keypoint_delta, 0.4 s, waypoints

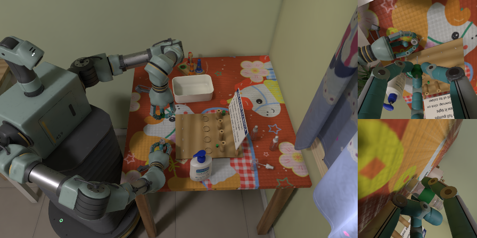R -107 1079 726, 9 40 91, 6 -92 40, 30, tips 0 29 103, 18 6 152, -19 7 152. L -90 870 742, -1 100 0, -21 -1 98, 15, tips 0 15 146, 15 -8 146, -13 -7 147. Base. Camera 1102, -2 77 64, 100 3 0

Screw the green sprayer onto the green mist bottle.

R500502500501487505499515494t500500499i482495493m518494493 L482551495499500482507499518t500491496i490507494m509505495 B500500500
